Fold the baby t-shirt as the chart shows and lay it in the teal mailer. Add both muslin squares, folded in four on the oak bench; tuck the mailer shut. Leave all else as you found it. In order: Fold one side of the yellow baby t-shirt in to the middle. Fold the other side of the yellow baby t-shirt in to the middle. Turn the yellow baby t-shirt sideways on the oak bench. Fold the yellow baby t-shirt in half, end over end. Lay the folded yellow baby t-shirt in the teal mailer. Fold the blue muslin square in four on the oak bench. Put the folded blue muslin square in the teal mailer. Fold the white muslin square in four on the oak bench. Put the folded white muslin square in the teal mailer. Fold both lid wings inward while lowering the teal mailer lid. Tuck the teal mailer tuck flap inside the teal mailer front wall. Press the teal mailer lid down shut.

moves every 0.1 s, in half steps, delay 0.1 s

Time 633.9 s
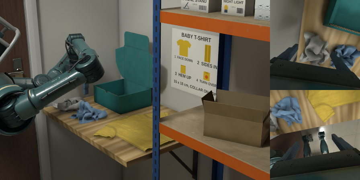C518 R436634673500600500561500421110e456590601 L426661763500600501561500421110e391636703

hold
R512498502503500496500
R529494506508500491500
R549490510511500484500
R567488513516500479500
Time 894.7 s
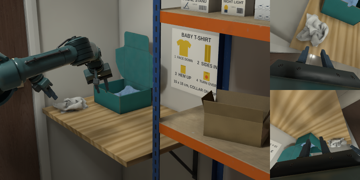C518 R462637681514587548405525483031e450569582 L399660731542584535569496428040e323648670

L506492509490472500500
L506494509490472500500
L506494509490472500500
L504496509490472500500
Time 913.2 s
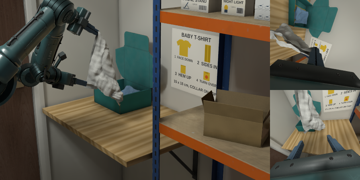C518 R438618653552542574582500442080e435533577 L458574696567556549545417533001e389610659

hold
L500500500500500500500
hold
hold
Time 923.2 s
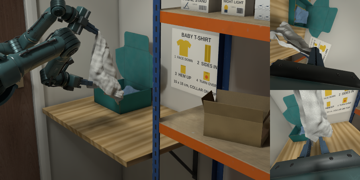C518 R447628684569534564568500426028e436564596 L458574696566556549545417534001e369591694

R488496489491496492500
R483492482486494489500
R479492482484492487500
R485494485485492485500
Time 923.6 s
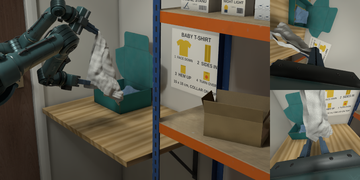C518 R444627681569534564570488430028e435560596 L458574696566556549545417534001e369591694

R490496490483492484500e498494500
R495498495483492484500e507506497
R496500497485492483500
R498500498485492483500
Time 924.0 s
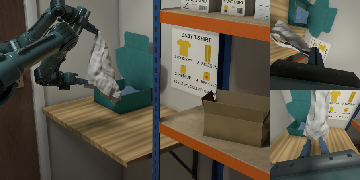C518 R442627680569533564572471437028e435559596 L458574696566556549545417534001e369591694

R496500499483492482500
R496500499483494482500e498502502
R498500500485494483500e507510497
R500500498485494483500
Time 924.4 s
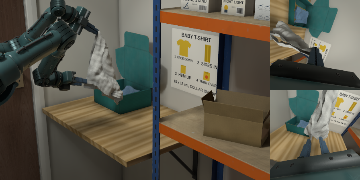C518 R442627679570532564570454446028e434559596 L458574696566556549545417534001e369592694

R498498500485492483500e495496503
R498498500485492485500e502504500
R500500498485494485500e507508497
R500500498485494483500
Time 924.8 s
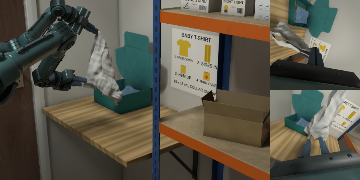C518 R441626679571531564566440456028e434560596 L458574696566556549545417534001e369591694

R498500500485492483500
R498500500483492482500e500502500
R500500500483494482500e509512498
R500500500485494483500
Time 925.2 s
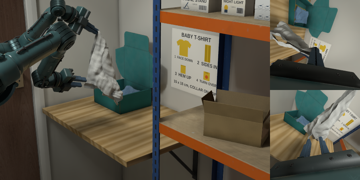C518 R441626679571529564559425469028e434560597 L458574696566556549545417534001e369591694

R500498500485492483500
R498498500485492483500e500500500
R500500500485494485500e509510496
R500502500485494485500
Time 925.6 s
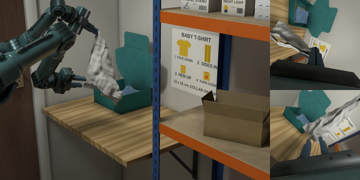C518 R441626679571528565551416480028e434561597 L458574696566556549545417534001e369591694

R500498500485492483500
R498498500483492482500e500500500
R500500500485494483500e509514498
R500502500488494488500
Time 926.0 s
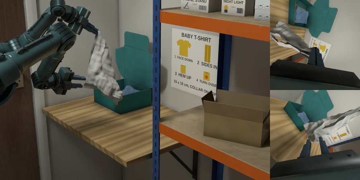C518 R441626679571526565539408494028e434561597 L458574696566556549545417534001e369591694

R500500502490496490500
hold
R500500500
hold
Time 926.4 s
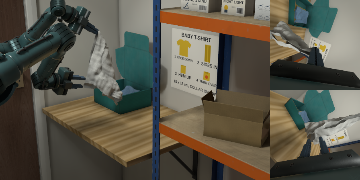C518 R441626679571526565536407498028e433560597 L458574696566556549545417534001e369591694

hold
R504500503500500500494
R509502508
R514504511
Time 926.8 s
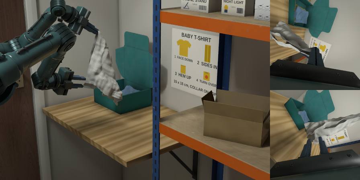C518 R442626680571526565536407498022e433561597 L458574696566556549545417534001e369591694

R516504513500498500500
R518504514
R520504514
R516504511
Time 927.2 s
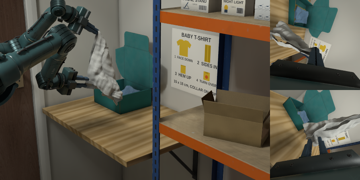C518 R446627683571526566536407498022e434562597 L458574696566556549545417534001e369591694

R511504508
hold
hold
hold
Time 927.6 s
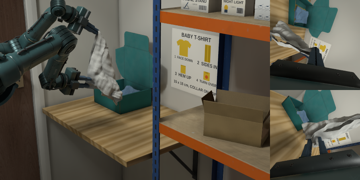C518 R447628684571526566536407498022e434563598 L458574696566556549545417534001e369591694

R500500502500500498493
hold
R500500500500500500493
R500498500500500500494
R500498500500500500496
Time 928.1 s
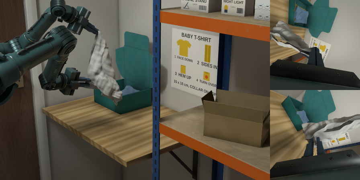C518 R447628684571525566536407498007e434563598 L458574696566556549545417534001e369591694

R500500500500500500497
hold
R500500500500500500497
hold
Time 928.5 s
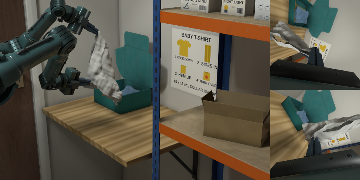C518 R447628684571525566535407498002e434563598 L458574696566556549545417534001e369591694

hold
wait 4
R503500494500502502500 L498504502
R509500487497502504500 L494506501
R512498482497502506500 L490510500
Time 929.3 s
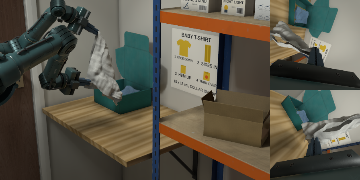C518 R448628683571527565537407498002e434562597 L457575696566556549545417534001e368592694

R514498478497504507500 L488512500
R516498479496506509500 L487514502500500502500
R516498479496504509500e520492479 L489514502e488504508
R515498476497504507500 L490514500
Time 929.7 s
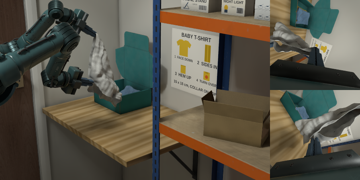C518 R451627678571533562542409500002e438559593 L455578696566557549546418534001e366594695

R517496477497504507500 L490516500
R516496479497504507500 L490516500
R516496479496506509500 L490514500
R516496479496506509500 L490514498
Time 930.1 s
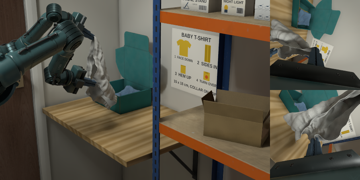C518 R455626673571539559548412500002e441557588 L452581696566557549546418534001e364596696

R514496478497504507500 L492516498500500502500
R514494478497504507500 L492516498
R514492480497504507500 L493516497
R516492481498504508500 L493516497
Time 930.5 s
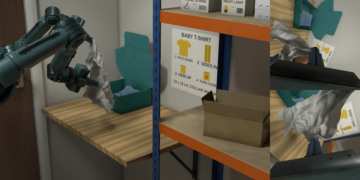C518 R458625669571544555553415501002e444554584 L450584696566557549546418534001e362599697

R516492479498504508500 L493516497
R518490479498504508500 L493514497
R518488479498504508500 L492516498
R516490479497504507500 L494516499
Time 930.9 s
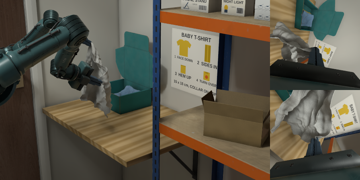C518 R462623664569549553557418500002e446551579 L449588695566558549547418534001e360601697

R516490479497504507500 L494516497498500502500
R516488481498504508500 L493518497
R516488481498504510500 L493518497
R516488481498504510500 L494516497e489504504
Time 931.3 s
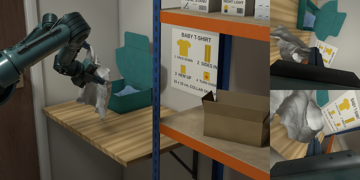C518 R466620659567555549563422500002e448548573 L447592694565558548547419535001e358604697

R516486483498504508500 L494516497
R516486483497504507500 L494516497
R513488484497504507500 L494518497
R513488486498504508500 L494516497
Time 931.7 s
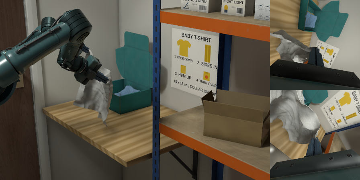C518 R469617656566559547567426500002e449545568 L446595694565558548547419535001e356605698

R511488488498504508500 L494516497
R511488488498506508500 L496518497
R510488490501508506500 L496518497498498500500
R510488490501508506500 L496516497
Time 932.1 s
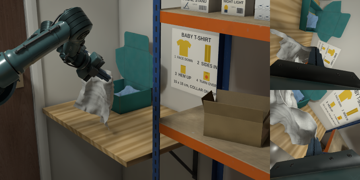C518 R471615653565563544571429497002e450543565 L445599693565559548547419535001e354608698

R510488490500508508500 L496516497
R510486492502508509500 L496518497
R508486491503508507500 L496518497498498500500
R507486493501508506500 L496518497
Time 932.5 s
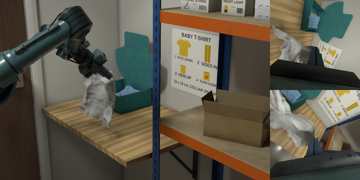C518 R473612651563566541574433492002e450542562 L444603693565559548547419536001e353610697

R507488493501508506500 L496516497
R507488493502508509500 L496516497498498498500
R505488493502508509500 L496518497
R505490497501506506500 L498516500
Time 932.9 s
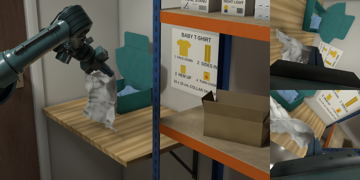C518 R474609650562569537577438486002e450541560 L444607692565559548545419538001e351613697

R504492499501504504500 L498510500
hold
R500498498500502500500 L500502500
R498500500
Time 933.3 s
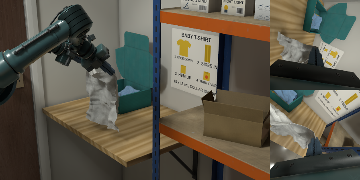C518 R475608649562570537578439485002e450541560 L443608692565559548545419538001e351613697

hold
hold
hold
hold
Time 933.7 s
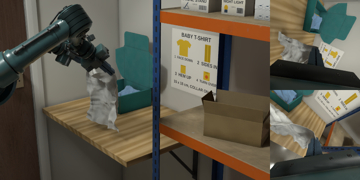C518 R475608650562570536578439484002e450541560 L443608692565559548545419538001e351613697

hold
hold
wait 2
R502500498
R505500497
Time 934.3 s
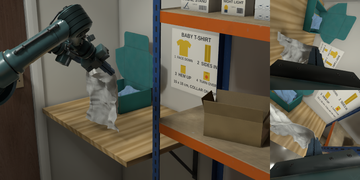C518 R475608649562570536578439485002e450541560 L443608692565559548545419538001e351613697

R505500493
R506500491
R506500491
R508500491
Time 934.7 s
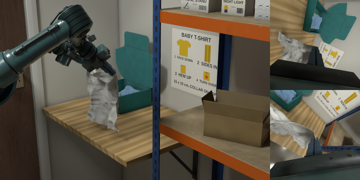C518 R476608648562570536578439485002e451541558 L443608692565559548545419538001e351613697

R508500491
R508500491
R506500491
R506500491
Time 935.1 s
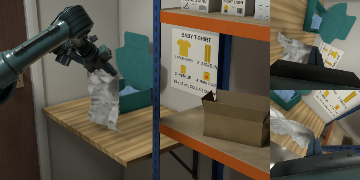C518 R478608646562570536578439484002e451541556 L443608692565559548545419538001e351613697

R508500491
R508500491
R506500491
R506500491
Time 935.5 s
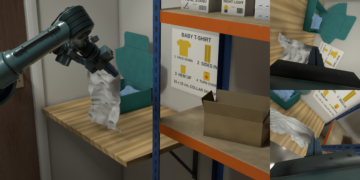C518 R479608644562570536578439485002e452541554 L443608692565559548545419538001e351613697

R508500491
R508500491
hold
hold
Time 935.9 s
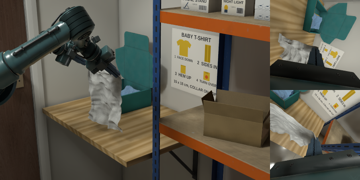C518 R480608642562570537578439485002e452541553 L443608692565559548545419538001e351613697

hold
hold
L500500500
hold
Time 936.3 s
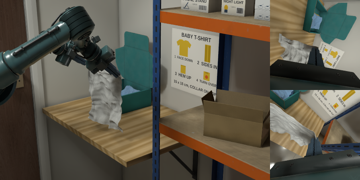C518 R480608642562570536578439485002e452541553 L443608692565559548545419538001e351613697

hold
hold
hold
hold
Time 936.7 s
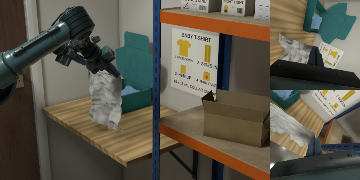C518 R480608642562570536578439485002e452541553 L443608692565559548545419538001e351613697

hold
R491500492 L491500492500500498500e493498505
R481500484502502500500 L481500484e489500506
R470500476504504501500 L470500478503498496500e485506503
R465504473504506499500 L467504473505498495500
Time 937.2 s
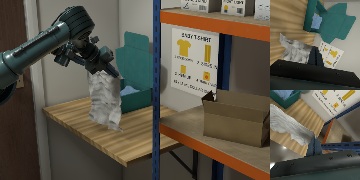C518 R477608640562569537578439483002e452540550 L441608689566558548544418537001e349614697

R465506473504506499500 L467508471505500495500
R468508474504506501500 L468510474503500494500
R470510476504506501500 L470510476503500494500
R472512476504506501500 L472512476503498494500
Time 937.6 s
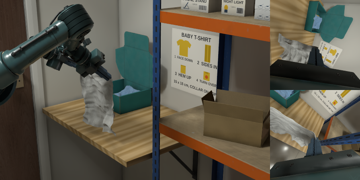C518 R470609634564568536577440478002e452540548 L433609684568553550541415535001e344617697

R474512479 L476514479503498496500
R477516481502504500500 L479516480503500496500e488508500
R479522482 L479522480503500496500e484508501
R477530481500500500500 L479528480e483516495
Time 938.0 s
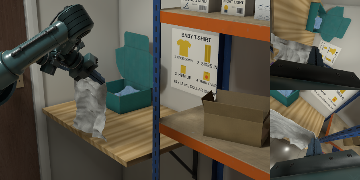C518 R465613630565567536576440474002e452540548 L428613679569550552538413533001e341620697

R479534482 L481534482502500498500e479530484
R483540482 L481540482e476542477
R487544485 L485542485502500498500e473546472
R490544488 L490542488e471546470
